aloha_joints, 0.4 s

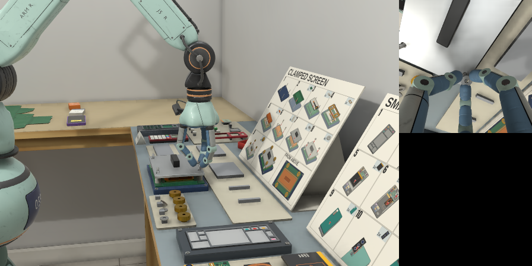R joints 9 27 105 2 41 -8, 463 -72 65, -1 0 -100, 100 -2 -1, 13, tips 0 -14 146, 13 7 147, -12 7 146. Torso joints 274. Base. Camera 250 -1191 410, 18 95 -24, 98 -19 -1
[0.149, 0.466, 1.834, 0.029, 0.710, -0.147, 0.09, 0.000, -0.014, 0.146, 0.013, 0.007, 0.147, -0.012, 0.007, 0.146, 0.274, 0.000, 0.000, 0.000]

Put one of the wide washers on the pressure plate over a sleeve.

[0.157, 0.464, 1.845, 0.047, 0.691, -0.177, 0.00, 0.000, -0.009, 0.144, 0.005, 0.004, 0.143, -0.006, 0.004, 0.143, 0.274, 0.000, 0.000, 0.000]
